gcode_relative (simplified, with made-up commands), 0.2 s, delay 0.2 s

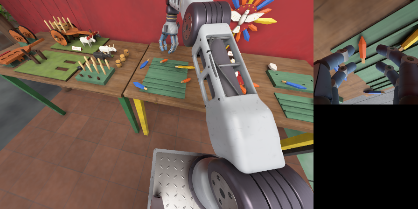R 1008 194 929, -20 4 -98, -58 -81 9, 39, tips 19 -27 147, 18 27 147, -18 27 147, -18 -27 146. Base. Camera 306 198 1299, 56 6 -83, 10 -100 0

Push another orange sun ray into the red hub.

G91 G1 X0.0 Y0.0 Z0.0 A0.0 B0.0 C0.0 S38.6
M100 (base) -0.2 -1.2 0.0
